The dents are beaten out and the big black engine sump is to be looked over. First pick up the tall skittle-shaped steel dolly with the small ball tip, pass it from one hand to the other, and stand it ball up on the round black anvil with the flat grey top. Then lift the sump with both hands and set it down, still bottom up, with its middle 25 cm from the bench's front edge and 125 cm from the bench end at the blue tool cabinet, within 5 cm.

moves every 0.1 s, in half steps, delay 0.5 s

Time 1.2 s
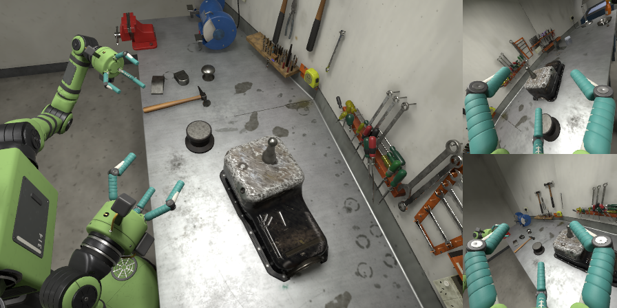C555 R467627325539507592590475464102e454679232 L429664429579507439439507421102e351710428

hold
R500504500 L500504500
R500516500e500516500 L500516500e500516500
R500532500e500532500 L500532500e500532500
R500548500e500548500 L500548500e500548500
R501560502e496558497 L501560502e498556496
R500562500e496560497 L501560502e500556496
R500556500e497554499 L500556500e499552498
R500550500e499552498 L499552498e499552498
R500548500e500548500 L499550498e500550500
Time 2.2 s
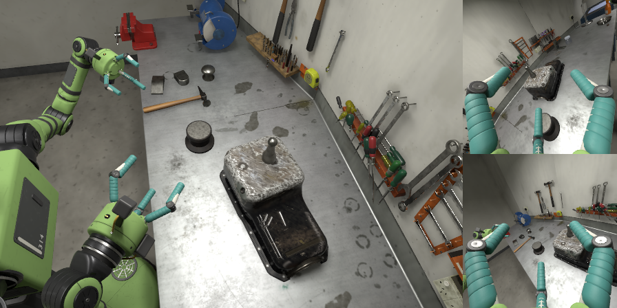C555 R467629324539507592590475464102e454682232 L429666429579507439439507421102e351713428

R500548500e500548500 L500548500e500548500
R500548500e500548500 L501546502e501546502
R500548500e500548500 L501546502e501548502
R500544500e503546501 L500544500e502546504
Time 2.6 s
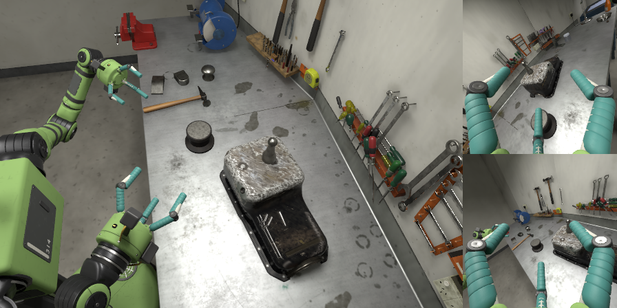C555 R467640325539507592590474464102e453692231 L429677429579507439439507421102e350722427

R500534500e505538504 L500536500e501542506
R500520500
hold
hold
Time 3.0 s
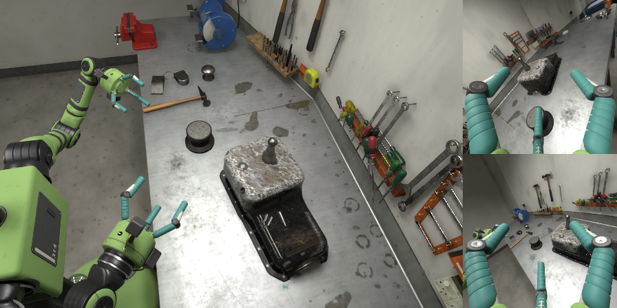C555 R467649325539507592590475464102e453701231 L429686429579507439439507421102e350731427

hold
hold
hold
R526516527504504511500 L500502500
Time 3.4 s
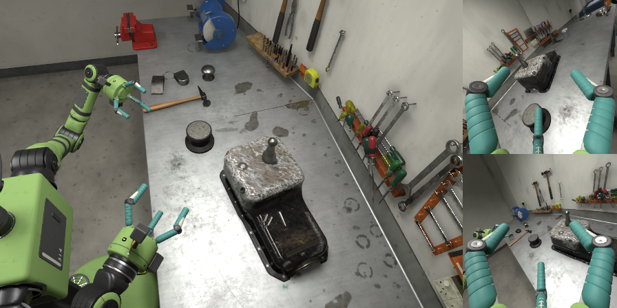C555 R467655325539507592590475464102e454708232 L429692429579507439439507421102e351739428

R552530554507510521500
R572544574510514531500
R578546581511516533500
R578548581512516534500
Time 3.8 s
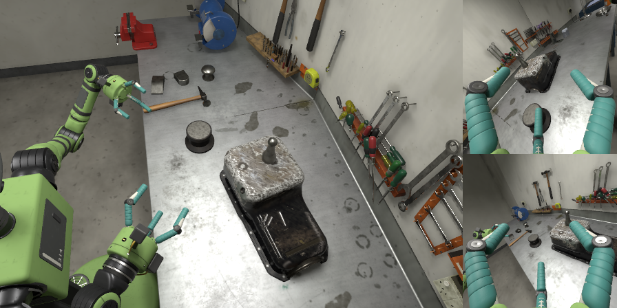C555 R467655325539507592590475464102e454708232 L429692429579507439439507421102e351739428

R578548581512516534500
R577548579512516534500
R580548580512518534500
R578548581512518534500
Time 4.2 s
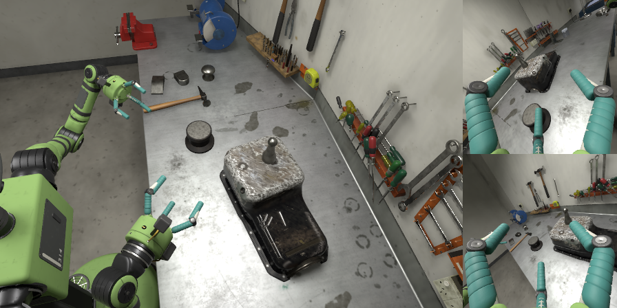C555 R476661334543509590590488458102e456710238 L429692429579507439439507421102e351739428

R578548581514518534500
R578548581514516534500
R580548580513516532495
R578550581512518530500
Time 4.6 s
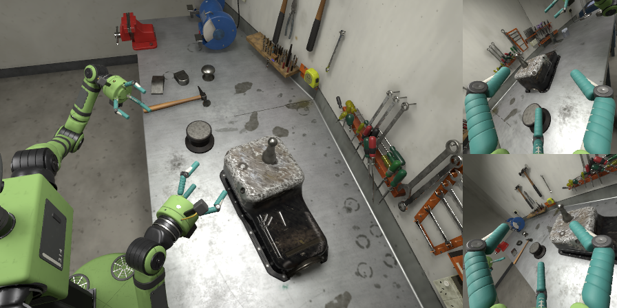C555 R490669348549512586586511450102e459715253 L429692429579507439439507421102e351739428

R577550579512518526480
R577550579512520518500
R575550575512522509474
R568546566510520501500
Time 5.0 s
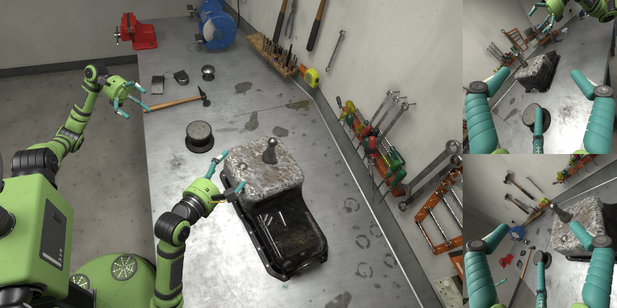C555 R504678363554517582576532443101e459718268 L429692429579507439439507421102e351739428

R554538553510518497500
R533524532
hold
hold
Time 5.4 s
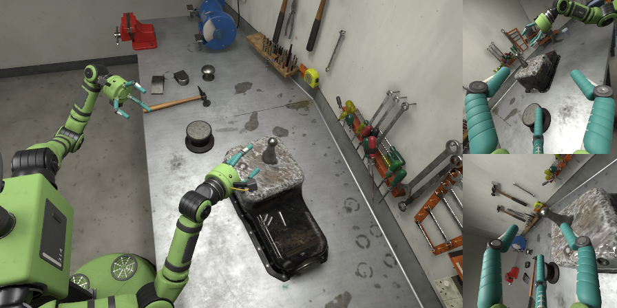C555 R518687377560520577563547438075e457718282 L429692429579507439439507421102e351739428

hold
hold
hold
hold
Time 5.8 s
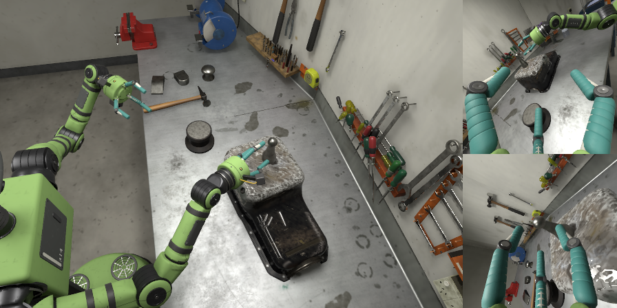C555 R526693386567516572558549435061e454717293 L429693429579507439439507421102e351739428

R518504516500502500497
R534508534500502500493e501458527
R545510549e502432538
R544510551e500418541
R538508541e492424543
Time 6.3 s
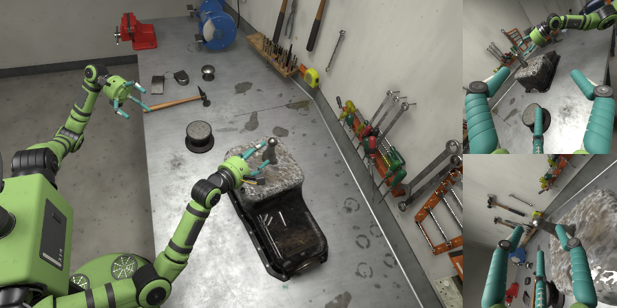C555 R526693386568516572558550435061e454717294 L429693429579507439439507421102e351739428

R529504528500500500500e486436542
R519502519e485446540
R517500514
hold
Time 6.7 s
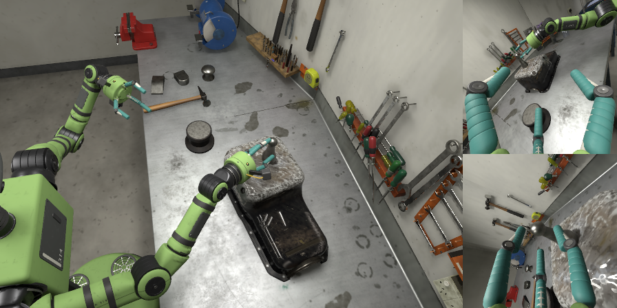C555 R531694391568516572557550435054e454711298 L429692429579507439439507421102e351739428

R506500503
hold
hold
hold
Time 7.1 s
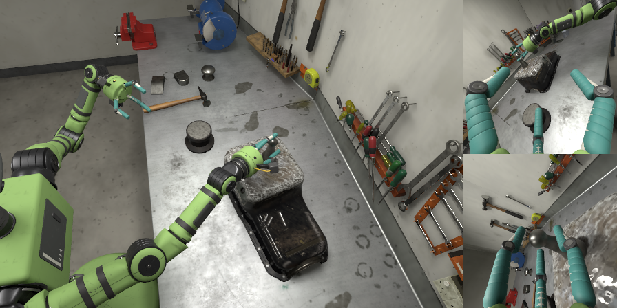C555 R537696398568516572557550435054e452699305 L429692429579507439439507421102e351739428

R500500500500500500460
R500500500500500500460
R500500500500500500460
R502500499500500500460
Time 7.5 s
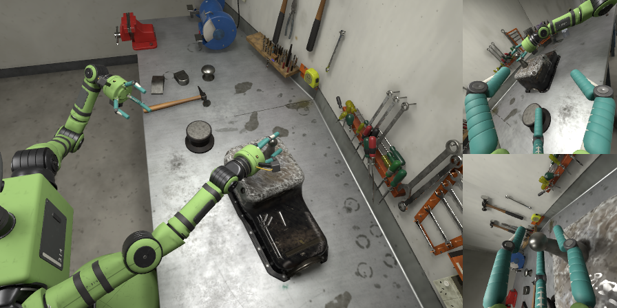C555 R538696399568516572557549435054e450694309 L429693429579507439439507421102e351739428

R502506499500500500490
R502506499500500500490
R502506499500500500490
hold
hold
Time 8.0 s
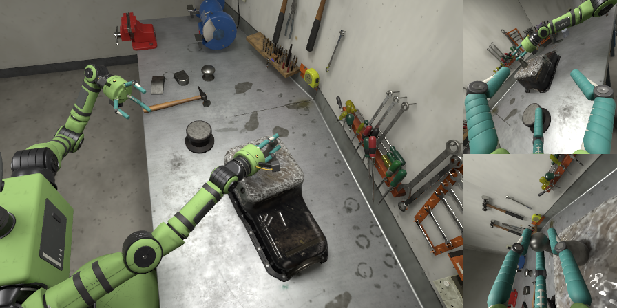C555 R538695399568515572558549435031e450694309 L429692429579507439439507421102e351739428

hold
hold
hold
hold
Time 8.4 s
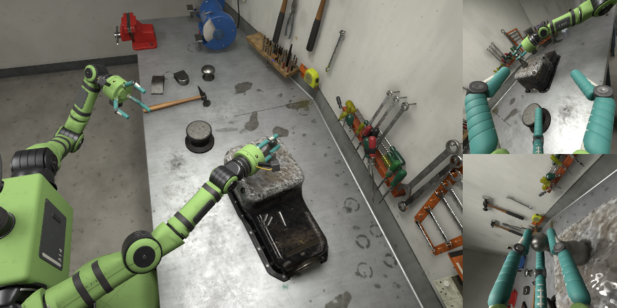C555 R538695399568515572558549435030e450694309 L428692429579507439439507421102e351739428

R493484492499500503500 L531506478502500504496
R482464484 L558510457504500507494
R457456480500496500500 L577512440507498508500
R431454478503492496500 L575510437506498506500
R401466481503486496500 L574510435506498506500
R381474483504484498500 L578512435505498509496
R371484484504482498500 L585514434505498509500
